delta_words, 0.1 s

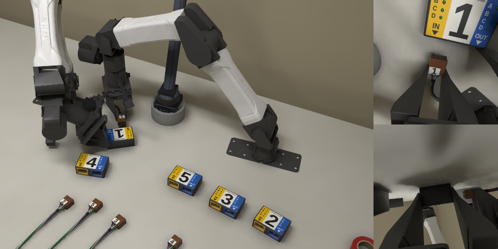R -188 906 871, 77 62 16, -23 3 97, 50. L -152 901 956, 2 100 -1, -97 1 -23, 22. Camera 1775, 3 69 72, 100 -4 0

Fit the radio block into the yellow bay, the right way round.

R right 0 tipaway 0 close 10 L right 7 down 3 near 13 tipaway 0 close 10
